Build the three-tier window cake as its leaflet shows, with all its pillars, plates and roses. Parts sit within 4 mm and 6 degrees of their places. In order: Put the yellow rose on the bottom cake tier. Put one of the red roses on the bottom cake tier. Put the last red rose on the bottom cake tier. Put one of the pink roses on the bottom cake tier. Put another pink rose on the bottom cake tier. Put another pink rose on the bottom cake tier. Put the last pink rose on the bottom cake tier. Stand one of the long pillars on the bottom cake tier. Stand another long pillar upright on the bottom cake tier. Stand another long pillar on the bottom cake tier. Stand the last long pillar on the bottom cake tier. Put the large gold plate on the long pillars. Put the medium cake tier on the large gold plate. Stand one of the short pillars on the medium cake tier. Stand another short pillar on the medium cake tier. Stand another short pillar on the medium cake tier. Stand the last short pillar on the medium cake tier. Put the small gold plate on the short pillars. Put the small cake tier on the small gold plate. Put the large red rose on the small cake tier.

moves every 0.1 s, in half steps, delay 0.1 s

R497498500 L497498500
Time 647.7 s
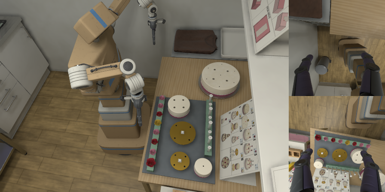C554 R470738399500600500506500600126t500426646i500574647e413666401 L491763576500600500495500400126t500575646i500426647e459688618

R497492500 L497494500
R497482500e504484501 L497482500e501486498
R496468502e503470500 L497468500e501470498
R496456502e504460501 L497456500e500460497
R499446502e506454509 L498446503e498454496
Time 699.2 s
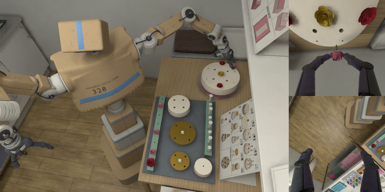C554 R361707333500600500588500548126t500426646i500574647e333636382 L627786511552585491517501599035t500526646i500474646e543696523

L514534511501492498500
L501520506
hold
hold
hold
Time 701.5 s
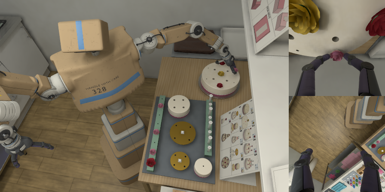C554 R361707333500600500588500548126t500426646i500574647e333636382 L629801512552585494514499599037t500527646i500473646e549704511

Lt500510500i500490500
L497492500t500512500i500488500
L497474500t500508500i500492500
L497454500i500496500
L489446492
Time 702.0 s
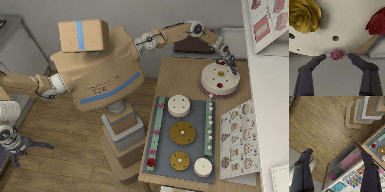C554 R361707333500600500588500548126t500426646i500574647e333636382 L629798512552585494514499599061t500539646i500462646e548701515

Re501502498 L480448480499504502500e481468536
L466462459499518502500
L453478442500530500500
L449488439500536500500
L449492441499538502500
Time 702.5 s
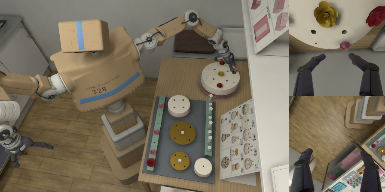C554 R361707333500600500588500548126t500426646i500574647e333636382 L621788502551585486528498596061t500539646i500461646e542693524

L451496445499540502500
L451498445499540502500
L450500447497540500500
L450498447497540500500
L447498447500540500500
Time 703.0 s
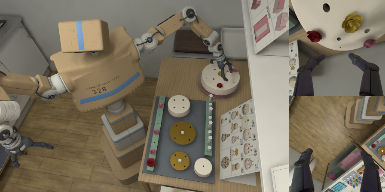C554 R361707333500600500588500548126t500426646i500574647e333636382 L608788487542585469561499579062t500540646i500461646e540690526

L446498452500538500500
L445498453497538500500
L442500457499538502500
L441498458499538502500
L438498459499540502500
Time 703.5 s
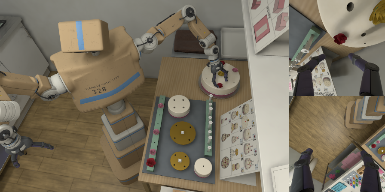C554 R361707333500600500588500548126t500426646i500574647e333636382 L594789473528585456585499553062t500540646i500461646e540689526

L437498460500540500500e499502502
L436500462500540500500
L435498466499538502500
L433498469499540502500
L433498472499538502500
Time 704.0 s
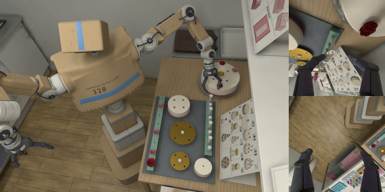C554 R361707333500600500588500548126t500426646i500574647e334637382 L576789463510585449598499518062t500540646i500461646e540689526

L430500473500538500500
L431498475500538500500
L430498480499540502500
L430498483499538502500
L429500484500538500500
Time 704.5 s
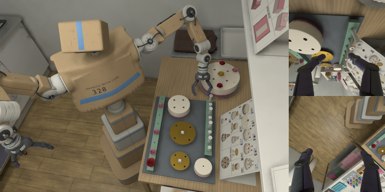C554 R361707333500600500588500548126t500426646i500574647e334637382 L557790456491585448598500482062t500540646i500461646e542688524

L428500489500538500500
L426498489499540502500
L428498493500540503500
L426498495502540501500
L426498499500538500500
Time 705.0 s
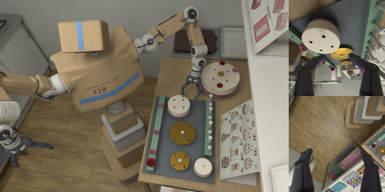C554 R361707333500600500588500548126t500426646i500574647e334637382 L538790453472585455585500448062t500540646i500461646e544690521

L424498501500538500500
L426500502500540500500
L428500503499540502500
L426500505499538502500
L428502506502538501500
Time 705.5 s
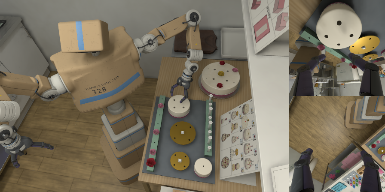C554 R361707333500600500588500548126t500426646i500574647e334637382 L518791453458585467561500421062t500540646i500461646e547694517

L427510507502538501500
L430518507500538500500
L435534506500536500500
L441550505500530500500
L462552504500518500500
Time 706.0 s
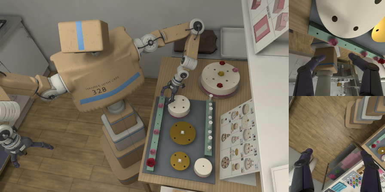C554 R361707333500600500588500548126t500426646i500574647e334637382 L497799455449585485528500404062t500540646i500461646e551707506

L483542502500508500500e504530471
L496524502
hold
hold
hold
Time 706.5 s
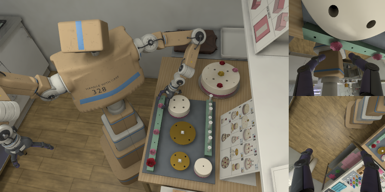C554 R361707333500600500588500548126t500426646i500574647e333636382 L495805455448585487525500403062t500540646i500461646e552711502

L499514504t500495500i500505500
L499532504
L498536503t500495500i500505500
L498532503t500495500i500505500
L499518502t500495500i500505500
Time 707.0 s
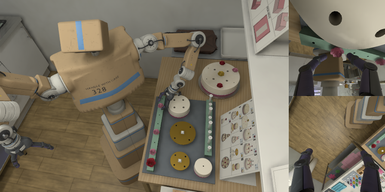C554 R361707333500600500588500548126t500426646i500574647e333636382 L495812456448584487525500403050t500533646i500467647e551715500

Lt500495500i500505500
Lt500495500i500505500
Lt500494500i500505500
Lt500494500i500505500
Lt500498499i500503499
Lt500494498i500509498
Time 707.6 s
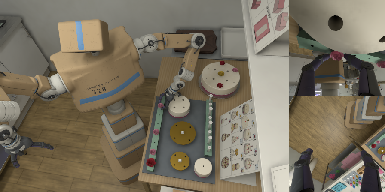C554 R361707333500600500588500548126t500426646i500574647e333636382 L495813456448585487525500403037t500526647i500472647e551716500

Lt500490497i500515496
Lt500489497i500517495
Lt500488497i500517495
Li500517495
L499494502t500488496
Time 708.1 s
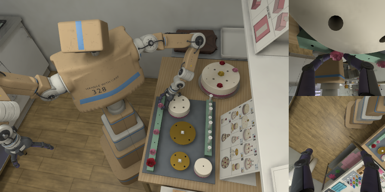C554 R361707333500600500588500548126t500426646i500574647e333636382 L495813456448585487525500403035t500526646i500474646e551716500

L499476502
L499456502
L504434501500496500500
L510422500500492500500
L527424500500482500500
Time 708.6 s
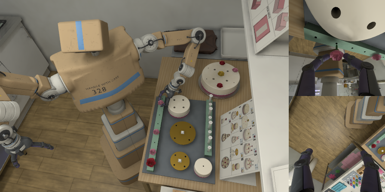C554 R361707333500600500588500548126t500426646i500574647e333636382 L497800456449585485528500404035t500525646i500474646e551707505

L546434499500470500500
L558450499502464501500
L566466499500462503500
L568478499499462502500
L571482499500462500500e479472532
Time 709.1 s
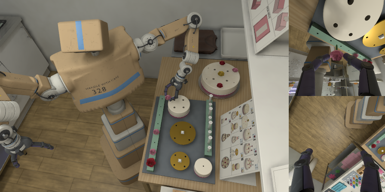C554 R361707333500600500588500548126t500426646i500574647e333636382 L514788455457585469559501419035t500525646i500474646e546693518

L571488499500462500500e481482528
L572490501500462500500
L570490503498462499500
L569492505498462499500
L569492505500462500500
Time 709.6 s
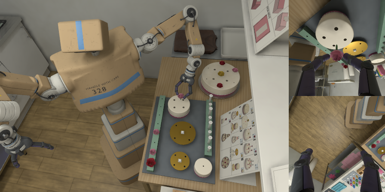C554 R361707333500600500588500548126t500426646i500574647e333636382 L533786455469585457582501443035t500525646i500474646e541688524

L568490506501462498500
L568490509501462498500
L567490511498464499500
L569490512498462499500
L569490515501462498500
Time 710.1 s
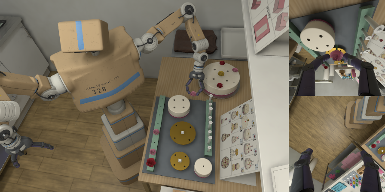C554 R361707333500600500588500548126t500426646i500574647e333636381 L555784457488585448598501478035t500525646i500474646e539686527

L568490516501462498500
L567490518501462498500
L567490521498462499500e492506511
L566490522498462499500
L566490525501462498500
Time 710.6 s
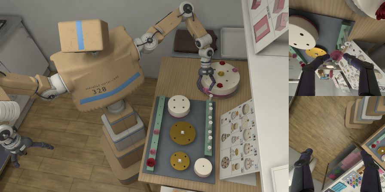C554 R361707333500600500588500548126t500426646i500574647e333636381 L572782462504585447600501509035t500525646i500474646e537686529

L566490525501462498500
L564490525501462498500
L561490529501462498500
L562488531500462500500
L562490531498462499500
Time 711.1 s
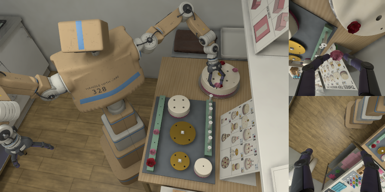C554 R361707333500600500588500548126t500426646i500574647e333636381 L590780469522585453590501544035t500525646i500474646e537687529

L560490533500462497500
L559490535501462498500
L559490535501462498500
L559492535501462498500
L560500537501462498500
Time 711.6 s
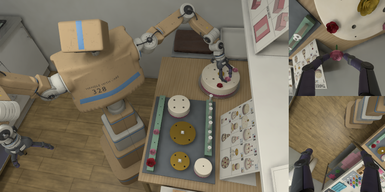C554 R361707333500600500588500548126t500426646i500574647e333636381 L608779479538585464569500573035t500525646i500474646e539688527

L558508536501464498500
L554526535501466498500
L547544530501470498500
L527546518501482498500
L510540507
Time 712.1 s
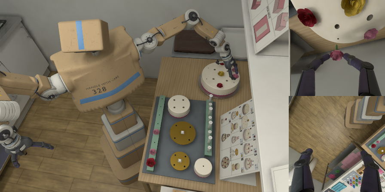C554 R361707333500600500588500548126t500426646i500574647e333636381 L622788487546585475547500588035t500525646i500474646e546695519

L500522503
L496504502
hold
hold
hold
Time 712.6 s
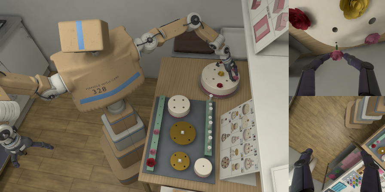C554 R361707333500600500588500548126t500426646i500574647e333636382 L622791487547585476546499589035t500525646i500474646e546696518

hold
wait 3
L497502500497498500500
L497506500496498502500
L497510500
L497514500
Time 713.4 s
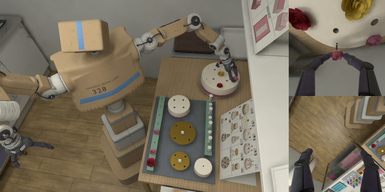C554 R361707333500600500588500548126t500426646i500574647e333636382 L622793487546585475546501589035t500525646i500474646e547697517

L497518500
L497522500
L497524500
L497524500
L497514500
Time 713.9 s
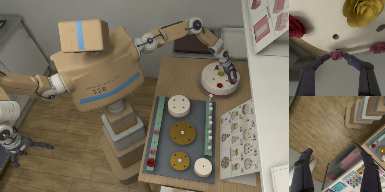C554 R361707333500600500588500548126t500426646i500574647e333636382 L622800487546585475546501589035t500525646i500474646e549701513

hold
L497498500
hold
Lt500492498i500513496
Lt500497499i500505499
L497496500t500501500i500499500
Lt500503500i500497500
Lt500504500i500495500
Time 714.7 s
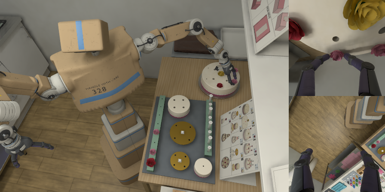C554 R361707333500600500588500548126t500426646i500574647e333636381 L622800487546585475546502589039t500528646i500472646e549701513

Lt500513500i500487500
L497492500t500511500i500490500
L497474500t500507500
L497452500500502500500
L492436494
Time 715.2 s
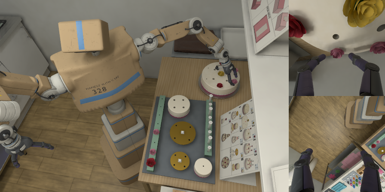C554 R361707333500600500588500548126t500426646i500574647e333636382 L622796487546585475546501589062t500540646i500461646e548698515

L484432481500506500500
L468446453500516500500e485484526
L453464427500528500500e488496519
L443482412500534500500e496500505
L439498411499538502500
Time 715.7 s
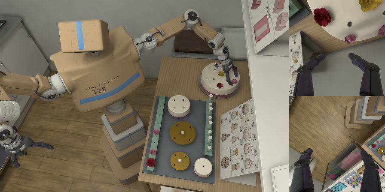C554 R361707333500600500588500548126t500426646i500574647e333636382 L613784472542585467561501579062t500540646i500461646e544694521

L436504412499538502500
L433506412500538500500
L433506417500538500500
L427508417499540502500
L427508425499538502500
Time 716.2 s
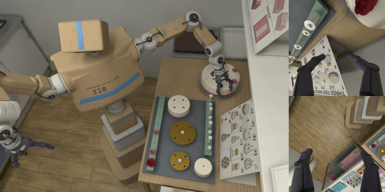C554 R361707333500600500588500548126t500426646i500574647e333636382 L595787448527585455585501552062t500540646i500461646e547696517

L423508427500538500500
L417508427500538500500
L415506433500538500500
L413506439499538502500
L409508441499538502500
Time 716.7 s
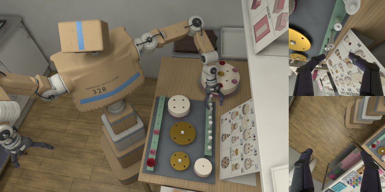C554 R361707333500600500588500548126t500426646i500574647e333636382 L572790429509585448598501519062t500540646i500461646e550700510

L407508447500536500500
L403508449500538500500
L401508455500538500500
L400508460500538500500
L396508465497538500500
